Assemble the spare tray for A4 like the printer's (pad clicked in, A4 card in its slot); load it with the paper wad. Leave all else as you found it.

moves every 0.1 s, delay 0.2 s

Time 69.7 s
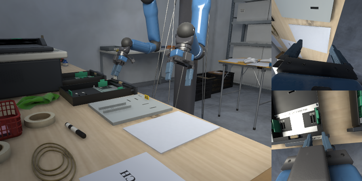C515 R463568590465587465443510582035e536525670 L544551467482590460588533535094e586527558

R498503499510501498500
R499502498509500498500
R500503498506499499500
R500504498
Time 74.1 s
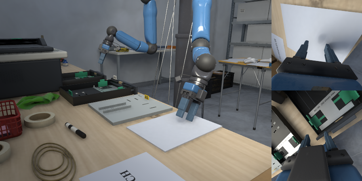C515 R436552620463592486492512599051e527528654 L548581441462588472571547553056e585520534

L516501513
L513497510500500501500
L511492509499501502500
L517491512496500506500
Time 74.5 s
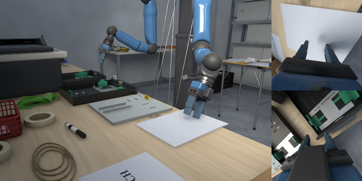C515 R436552620463592486492512599051e527528654 L556580447462588472571547553056e589523542

L524496518493500510500
L530499522491500512500
L531500522491500512500
L525502518493500509500
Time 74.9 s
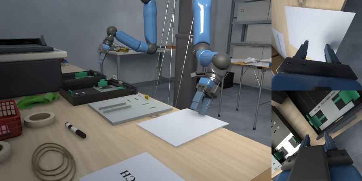C515 R436552620463592486492512599051e527528654 L566578455451579464564561547056e593527556

L517503512495500506500
L508502506
L502501502500500501500
hold
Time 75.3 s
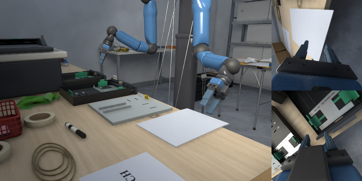C515 R436552620463592486492512599051e527528655 L574579460443571458557571542056e595528564

hold
hold
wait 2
L496505497
L492509494
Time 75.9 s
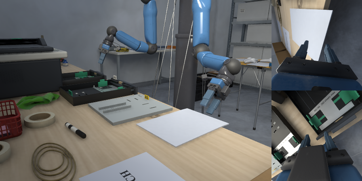C515 R436552620463592486492512599051e527528654 L574579461443571458557571542056e595528563

L490511494
L491511494
L492510494
L493508495500499500460
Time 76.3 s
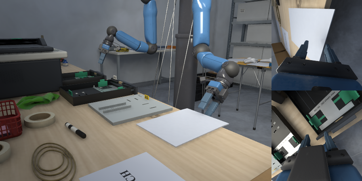C515 R436552620463592486492512599051e527528654 L571583458443571458557570542056e594528561

L496502497500499500460
L499496499500500500460
L500494500
L500493500500500500460
